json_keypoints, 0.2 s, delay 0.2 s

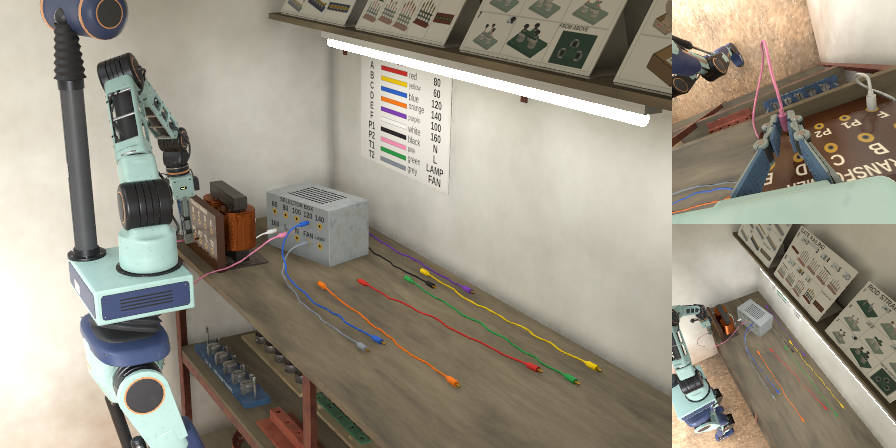R 272 458 98, 9 -3 -100, 11 99 -2, 12. Base. Camera -510 -1988 966, 43 84 -31, 89 -46 -1
{"arm": {"points": [261.4, 461.3, 217.6, 270.3, 442.1, 98.3, 273.8, 474.2, 97.8]}, "base": [0.0, 0.0, 0.000]}

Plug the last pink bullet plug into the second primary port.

{"arm": {"points": [272.3, 511.8, 190.5, 283.0, 500.5, 71.1, 283.1, 520.5, 70.9]}, "base": [0.0, 0.2, 0.000]}
